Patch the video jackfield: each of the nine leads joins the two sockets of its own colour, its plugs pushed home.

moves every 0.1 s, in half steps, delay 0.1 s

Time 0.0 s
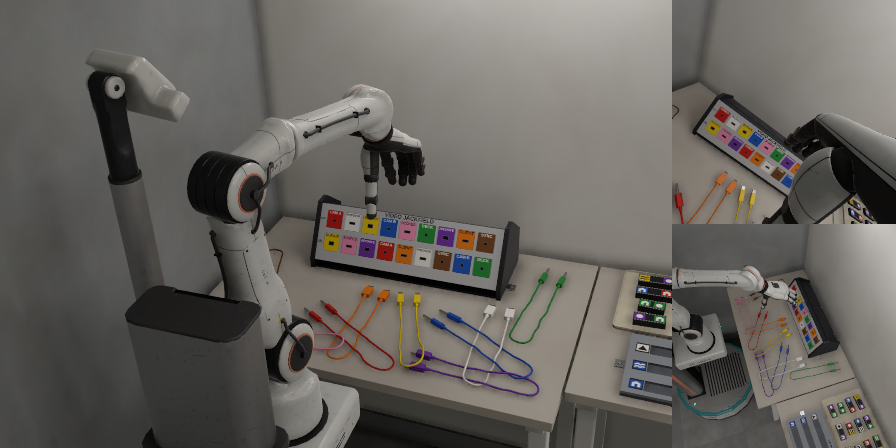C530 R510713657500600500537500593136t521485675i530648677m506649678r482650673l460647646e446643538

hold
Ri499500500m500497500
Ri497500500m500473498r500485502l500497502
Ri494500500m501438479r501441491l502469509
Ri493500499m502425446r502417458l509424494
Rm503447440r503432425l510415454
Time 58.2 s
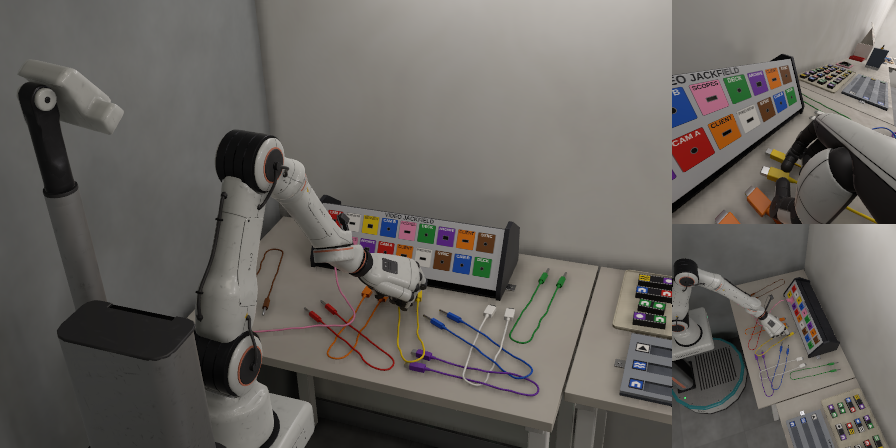C530 R516785665505591542600498493002t524549654i526581657m509564589r486560580l469559572e450651578

R439422534489516488500
R421424544487520489500
R410434551482522496500
R404440557480522502500
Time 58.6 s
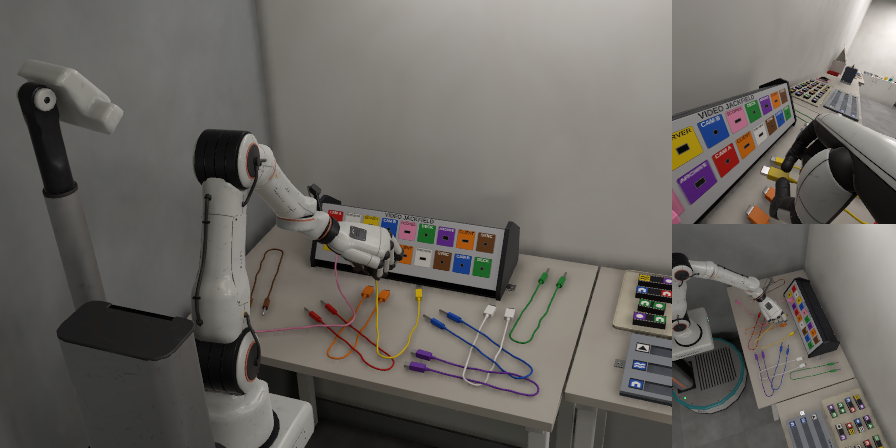C530 R503769672518593533597488481002t524550655i526581657m509564589r486561579l469559572e441649575

R401452558478520509500
R400460560476518513500
R400470562474516519500
R397482563475514523500
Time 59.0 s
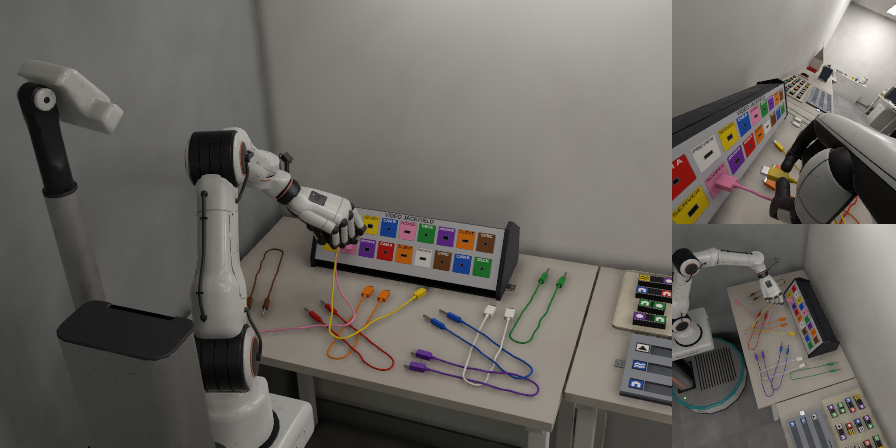C530 R478759685515598512594490466002t524550655i526581657m509564589r486561579l469559572e433656591

R409498559475512523500
R425512550477510524500
R458524534482506521500
R491530518490504516500
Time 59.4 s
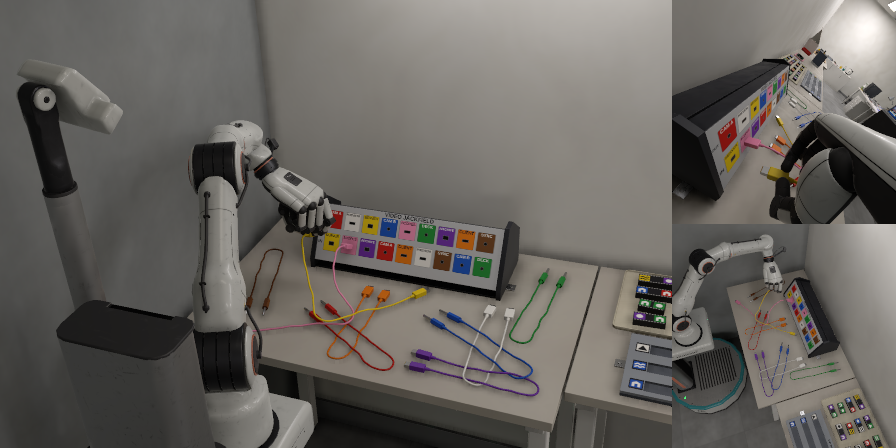C530 R461761695500600493592498460002t524550655i526581657m509564589r486561579l469559572e430671608

R520530503497502509500
R536526494
R535516491
R522510493
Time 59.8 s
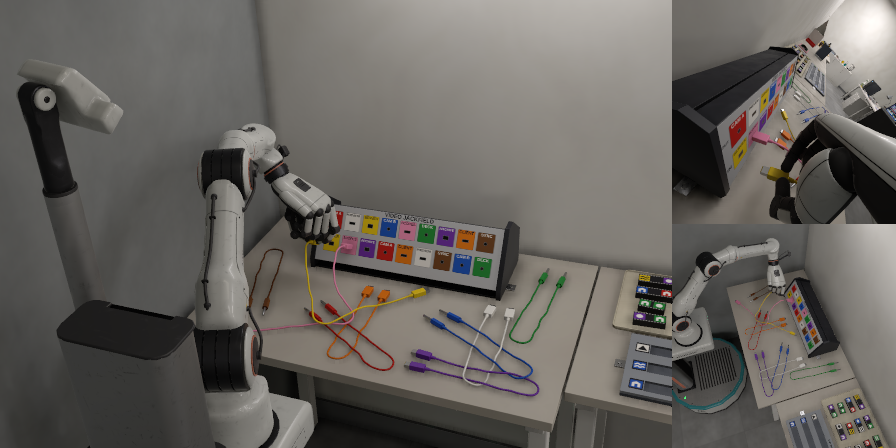C530 R467767695496600491591501459002t524550655i526581657m509564589r486561579l469559572e434673610

R512504496500500500500
R505500498
hold
hold
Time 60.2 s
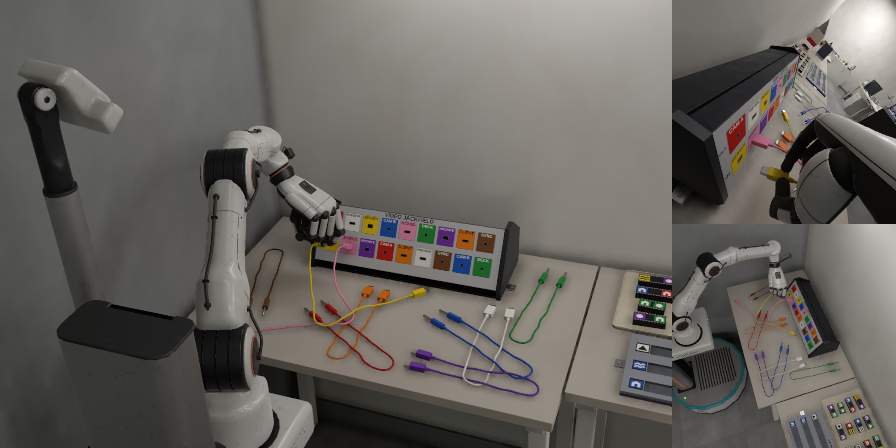C530 R468767695495600491591501459002t524550655i526581657m509564589r486561579l469559572e434673610

R507506511497502497500
R511512523494504492500
R513518530491504490500
R512514527493504491500
